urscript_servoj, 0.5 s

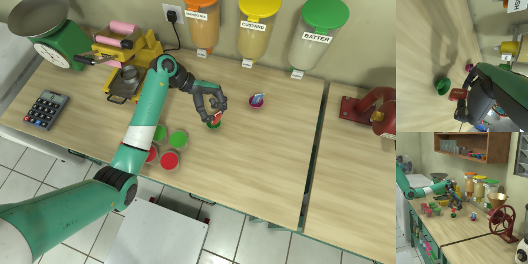R joints 0 19 86 -47 -95 -5, 604 -174 90, -52 -58 -62, 85 -44 -30, 16, tips 25 32 134, 26 81 136, 9 56 79. Camera 251 -293 827, 34 21 -92, 34 -94 -9
servoj([-0.0044, 0.3256, 1.5008, -0.8214, -1.6501, -0.0838])
rq_move(221)
set_thumb([0.025, 0.032, 0.134])
set_index([0.026, 0.081, 0.136])
set_middle([0.009, 0.056, 0.079])

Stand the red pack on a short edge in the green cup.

servoj([-0.0635, 0.3710, 1.3558, -0.9382, -1.6537, -0.0227])
rq_move(253)
set_thumb([0.025, 0.036, 0.132])
set_index([0.027, 0.075, 0.133])
set_middle([0.009, 0.055, 0.079])
